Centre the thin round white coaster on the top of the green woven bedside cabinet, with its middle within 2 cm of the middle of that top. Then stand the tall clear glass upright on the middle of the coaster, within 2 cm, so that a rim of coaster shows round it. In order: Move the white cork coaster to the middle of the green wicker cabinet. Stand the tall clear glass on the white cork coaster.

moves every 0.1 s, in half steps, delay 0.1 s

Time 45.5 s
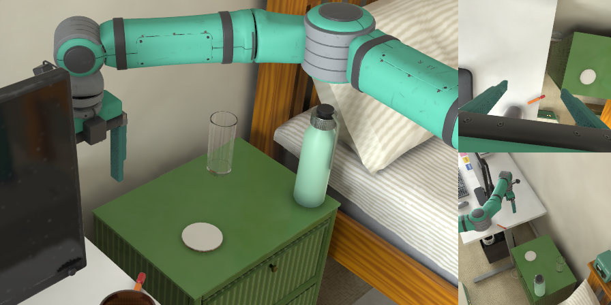C536 R455714502500600500572500570128e552635507

hold
R505506506
R515514513
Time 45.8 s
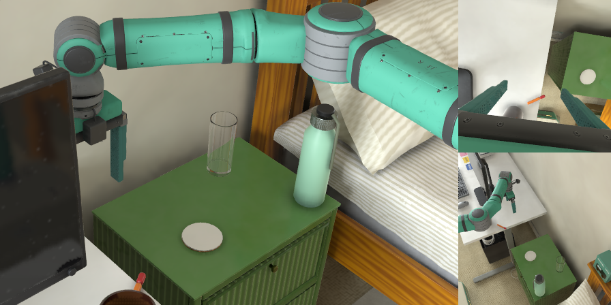C536 R456714502500600500572500570128e552635507

R525526526502502501500
R536538536503502502500
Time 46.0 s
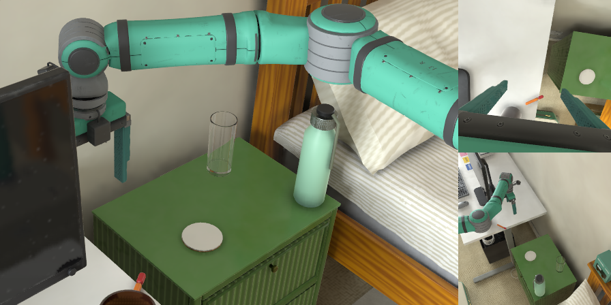C536 R458716504500600500572500570128e553636508

R546548549505502504500e554522528
R554554555504502505500e560524529
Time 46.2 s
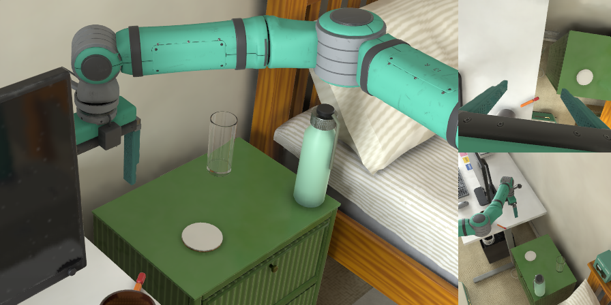C536 R462720508499600502572500569128e557639510

R558560560502502504500e564528527
R559562561503502502500e562530523
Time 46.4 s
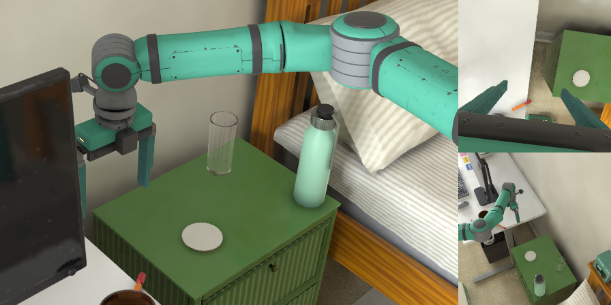C536 R468727514497600503573500568128e564641514

R559560561505504504500e562530521
R559562561505504504500e561532518
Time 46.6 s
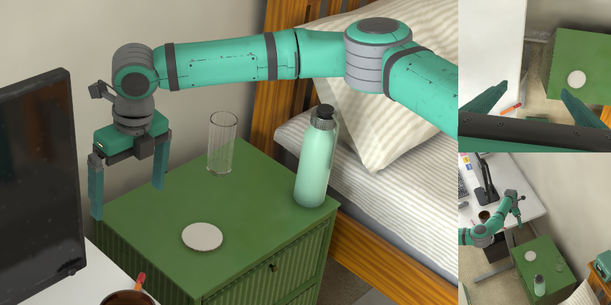C536 R474733521496600504573500568128e570644516

R558560560505502504500e559530514
R559562558505502504488e557530510
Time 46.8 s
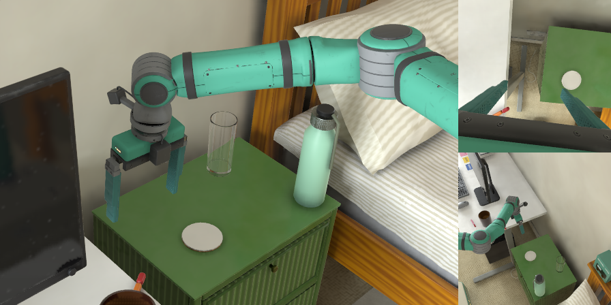C536 R480740528495600506574500567128e577648518

R559560561505504504500e556530509
R559560561505504504500e554532505
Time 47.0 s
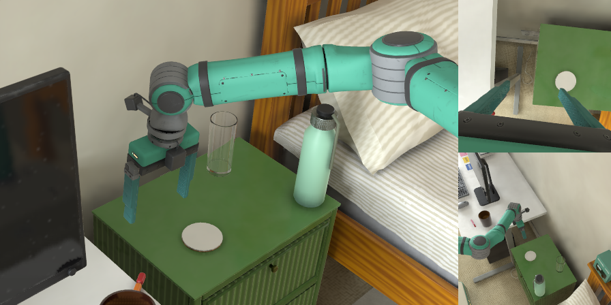C536 R486746534493599508575500566116e583651520

R558560560505502504500e550532502
R558562560505502504500e547532500
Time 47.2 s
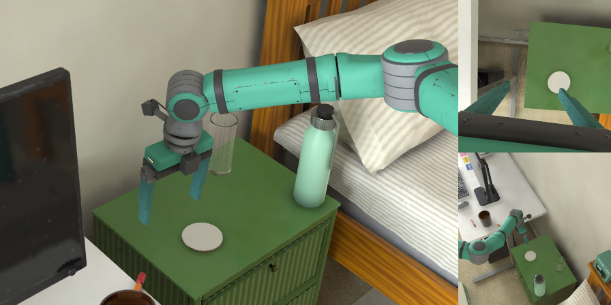C536 R493753541492599509576500565116e589655520

R556562556505502504500e541532498
R549560551505502504500e535530496
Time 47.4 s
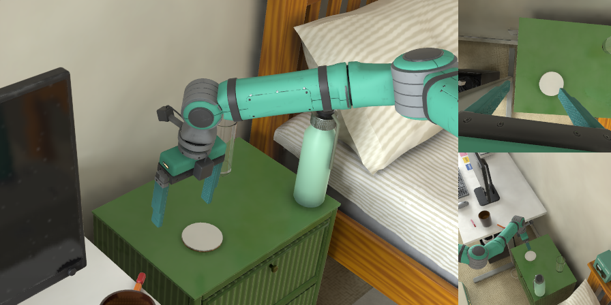C536 R499760547491599511576500565116e594658520

R539558541503502502500
R532552534
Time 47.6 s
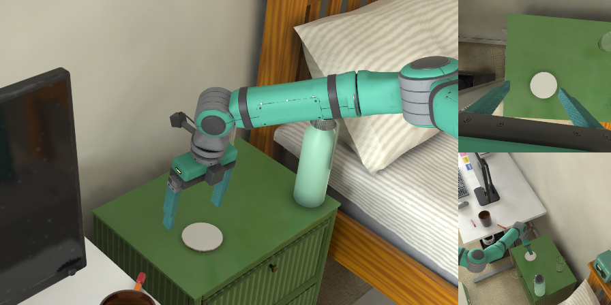C536 R504766552490599512577500564116e598661520

R523544522502502501500
R515538513
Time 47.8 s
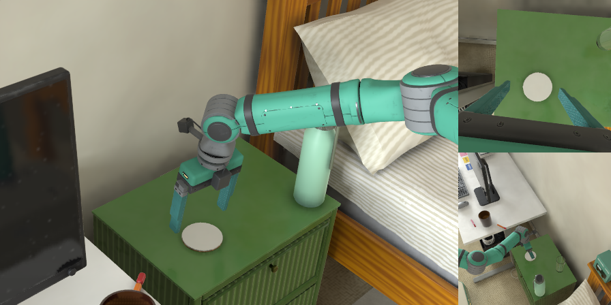C536 R507772556490599512577500564116e600665519

R508528503502500501500
R505518504
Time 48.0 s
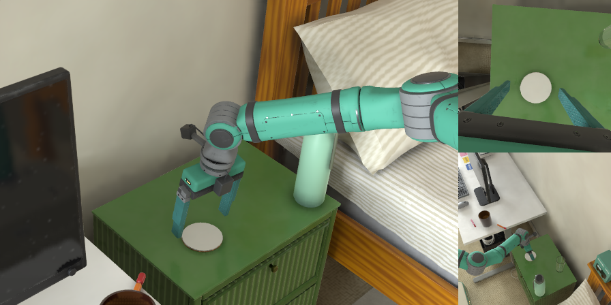C536 R507776556489599513577500564116e600668518

R505510506
hold
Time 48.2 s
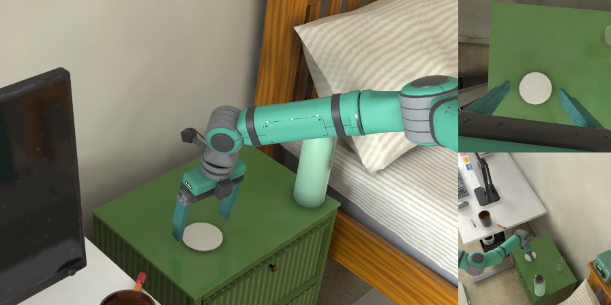C536 R508777557489599513577500564116e600669518

hold
R499500502
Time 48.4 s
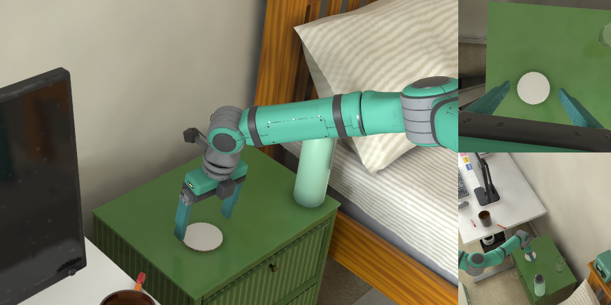C536 R509778557489599513577500563116e600669517

R496500499
hold
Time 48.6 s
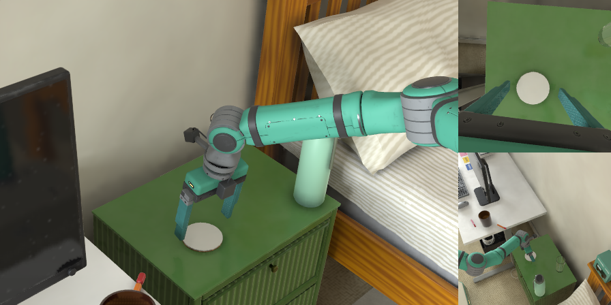C536 R509778558489599513577500563116e600669517

R497508498
R500520500e490506497
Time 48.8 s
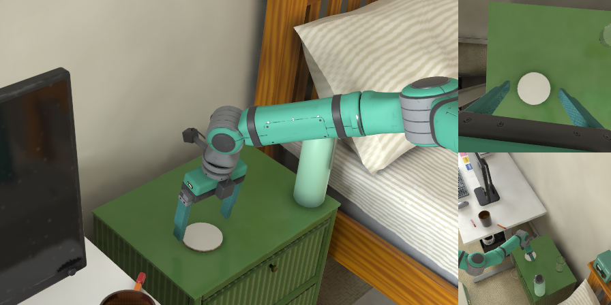C536 R508778557489599513577500564116e600669517

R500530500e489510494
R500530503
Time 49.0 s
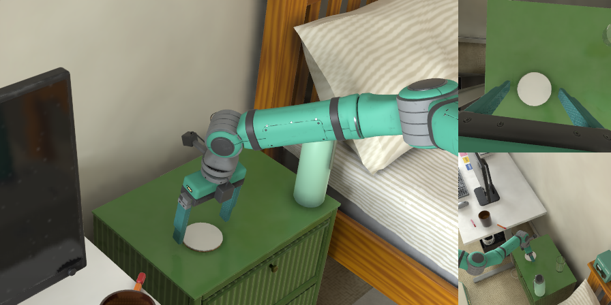C536 R508781557489599513577500564116e599670517

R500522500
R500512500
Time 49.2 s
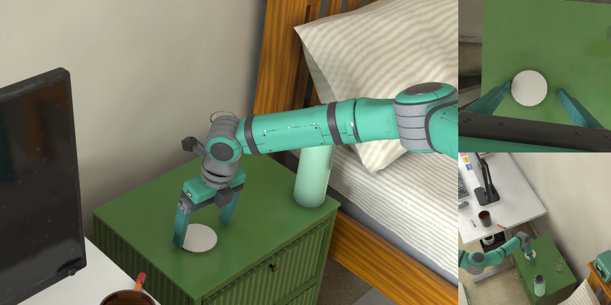C536 R508784557489599513577500564116e598672516

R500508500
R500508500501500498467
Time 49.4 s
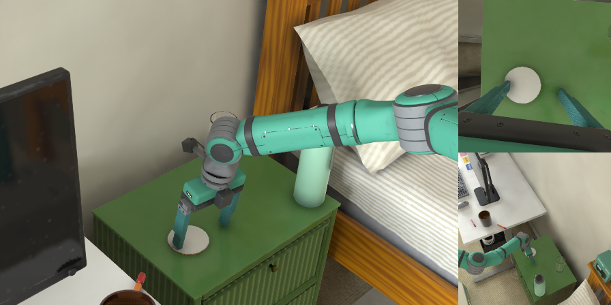C536 R508784557488599513577501564116e598672516

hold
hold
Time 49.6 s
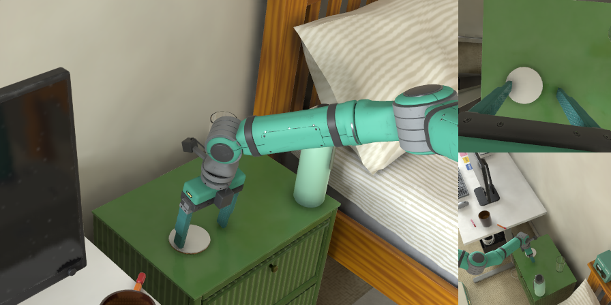C536 R508784557488599512577501564092e598673516

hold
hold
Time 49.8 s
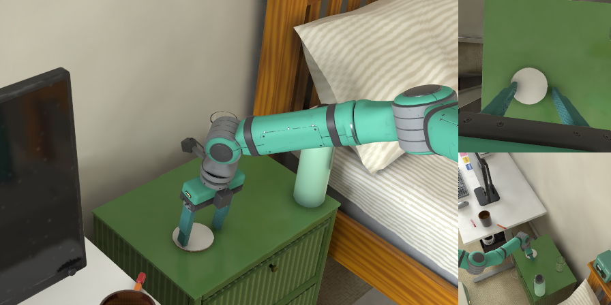C536 R508784557488599512577501564083e597673516

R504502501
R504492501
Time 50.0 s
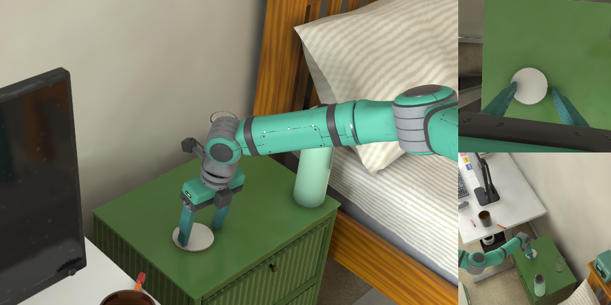C536 R508784557488599512577501564083e597673516

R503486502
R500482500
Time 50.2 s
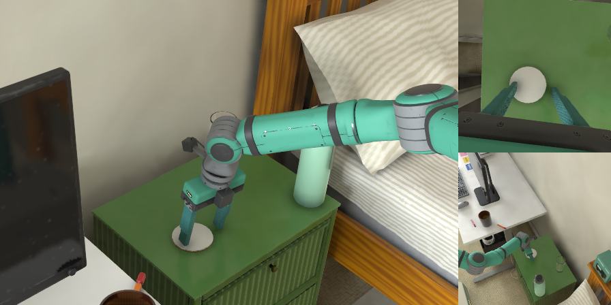C536 R508783557489599513577501564083e598672516

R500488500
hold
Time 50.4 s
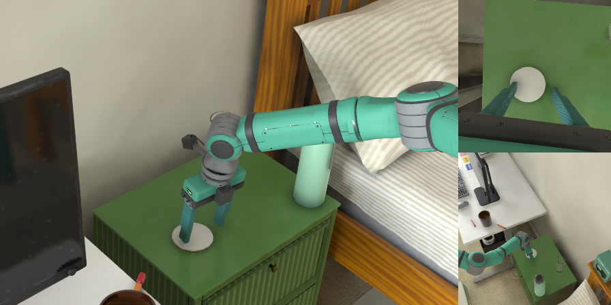C536 R508781557489599513577500564083e598671516

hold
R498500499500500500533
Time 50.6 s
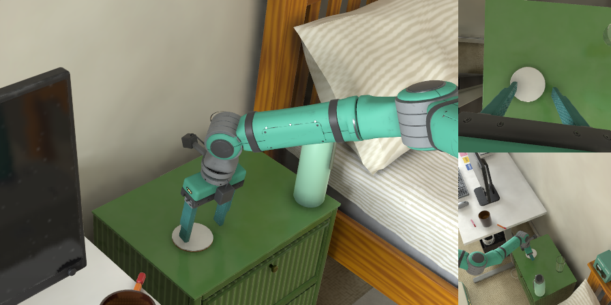C536 R508781557489599513577500564083e599671517

R487498498
R474498495
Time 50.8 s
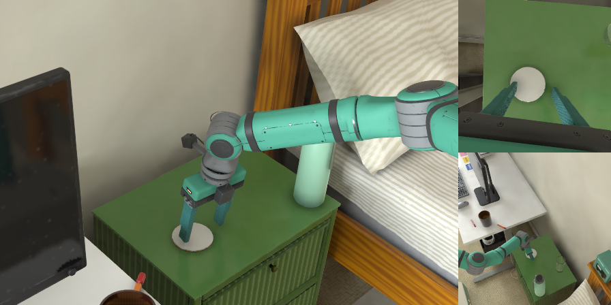C536 R508781557489599513577500564098e598671517

R472500497
R483500500
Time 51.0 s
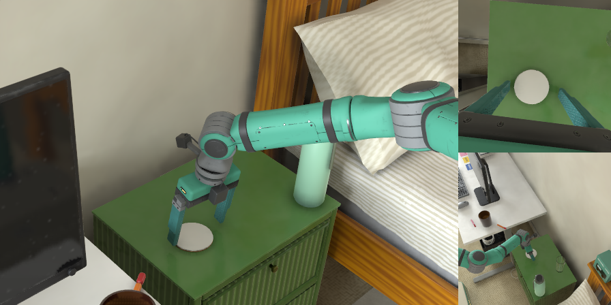C536 R505781557489599513577500564116e596671516

hold
R497500500
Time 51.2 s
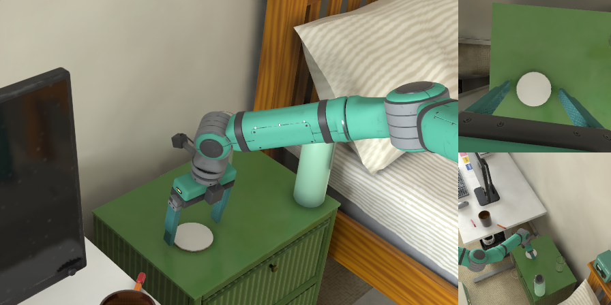C536 R503781557489599513577500564116e594671516

hold
hold
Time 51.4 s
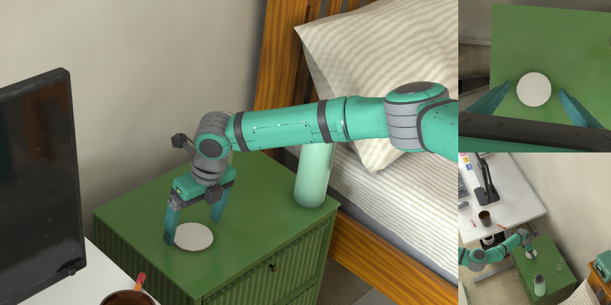C536 R503781557489599513577500564116e593671516

R500510500
R500522500e492506497
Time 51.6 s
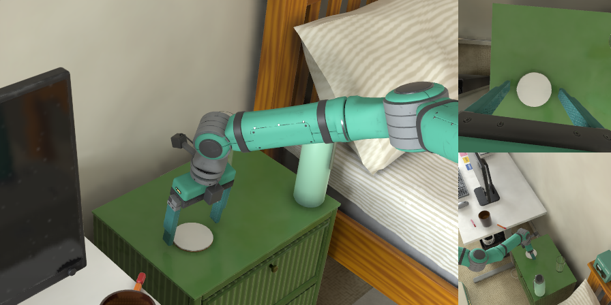C536 R503781557489599513577500564116e593671516

R498520499
R500510500
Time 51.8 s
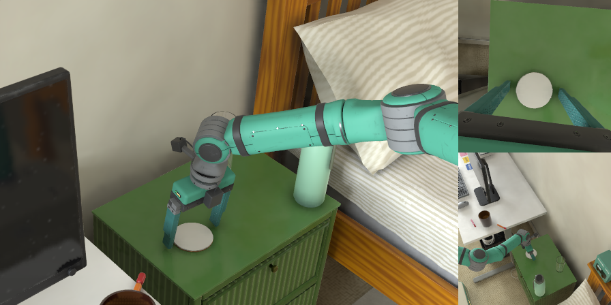C536 R503784557489599513577500564116e592672515

hold
R500502500
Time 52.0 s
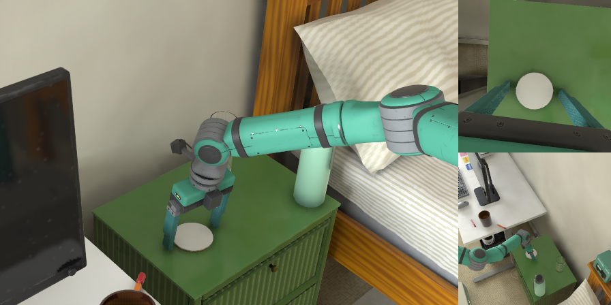C536 R503785557489599513577500564116e592673515

R500500500500500500470
hold
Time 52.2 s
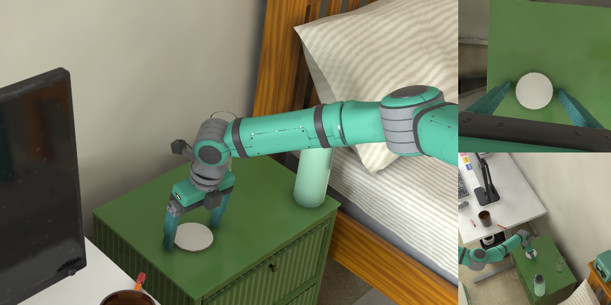C536 R503785557489599513577500564115e592673515

R500500500
R500500500500500500496
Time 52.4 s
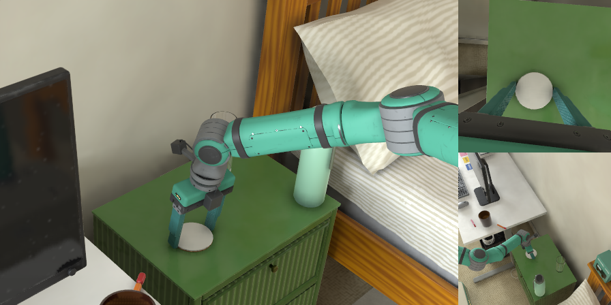C536 R503785557489599513577500564088e592673515

hold
hold
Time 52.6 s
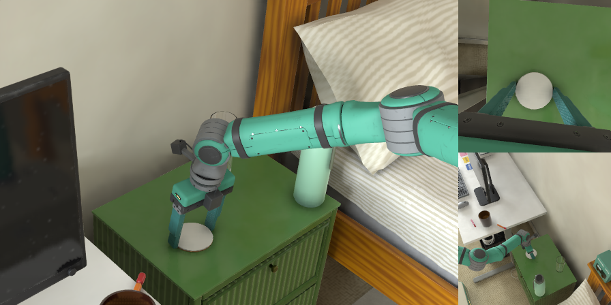C536 R503785557489599513577500564088e592673515

hold
hold
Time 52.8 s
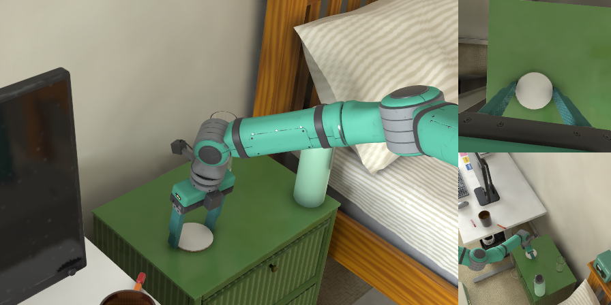C536 R503785557489599513577500564088e592673515

hold
R499492502
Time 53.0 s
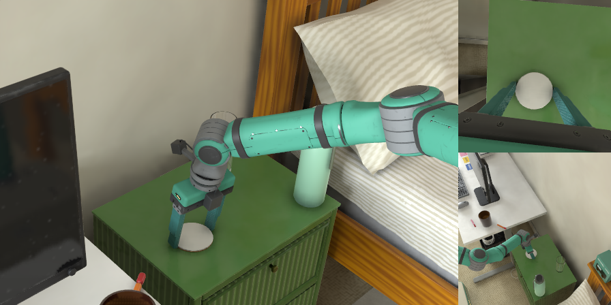C536 R503785557489599513577500564088e592673515

R500484500
R500480500
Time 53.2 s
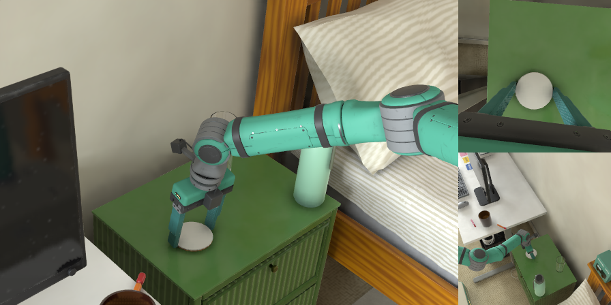C536 R503784557489599513577500564088e592673515

R500482500
hold
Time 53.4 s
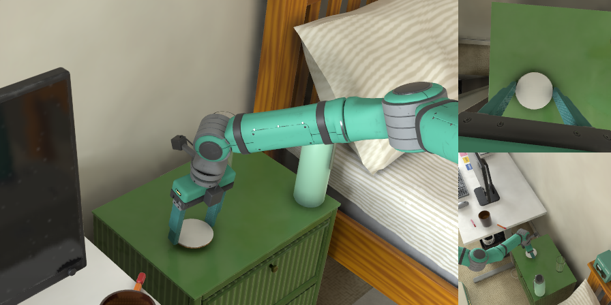C536 R503782557489598513577500564088e593671515

R500496500
hold
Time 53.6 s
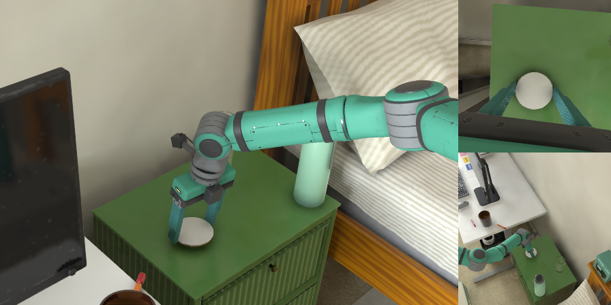C536 R503781557489599513577500564088e593671516

hold
R506498512
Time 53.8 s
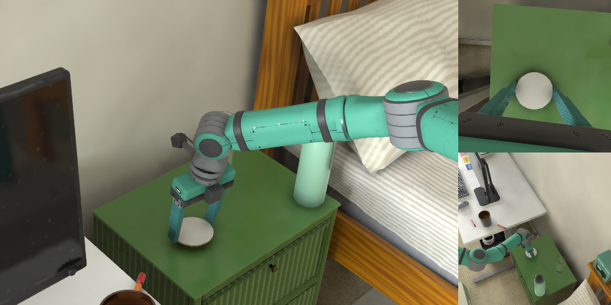C536 R503781557489599513577500564088e593671516

R514496525
R524492542
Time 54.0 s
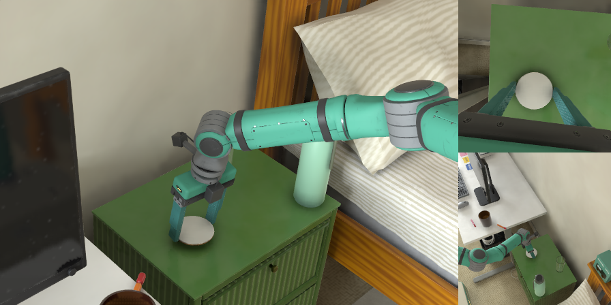C536 R504781558489599513577500563088e593671516

R530492554e509492504
R537492567e506490505
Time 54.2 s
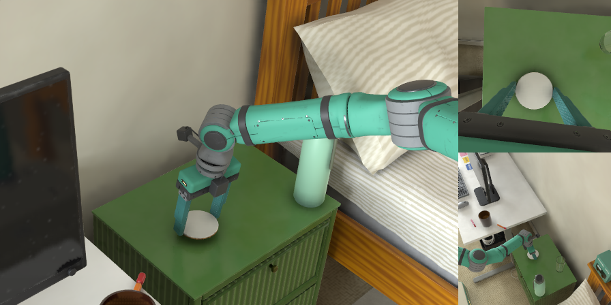C536 R507780563489599513577500563088e594671516

R540494574e500496503
R539502571e492502497
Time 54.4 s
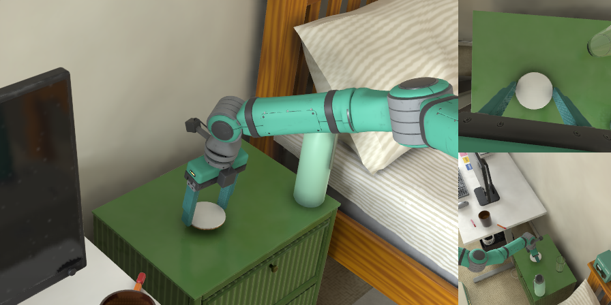C536 R511779571489599513577500564088e595670516

R534510562
R524518548
